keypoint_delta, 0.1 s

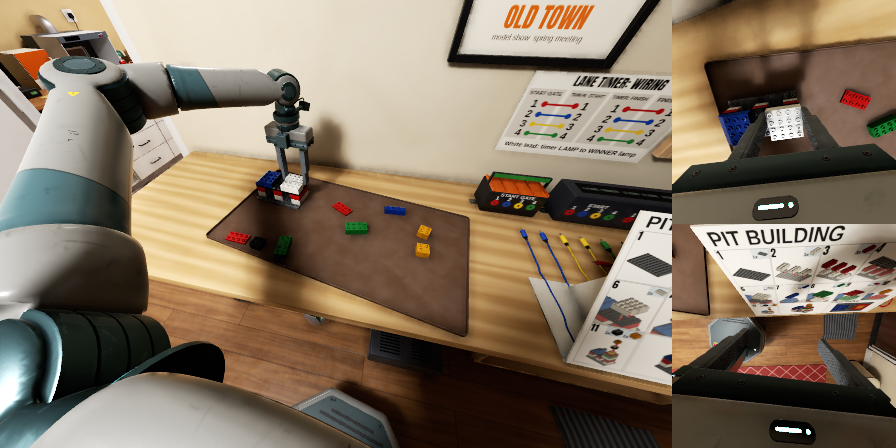R 543 246 80, 0 100 0, 92 0 -39, 128. L -132 417 620, 0 100 0, 94 0 -35, 62. Base. Head 23 46. Camera 499, 0 72 70, 100 0 0

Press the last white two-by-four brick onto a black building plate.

R500500500500500500500500500 L500507500490500503509500496 B500500500
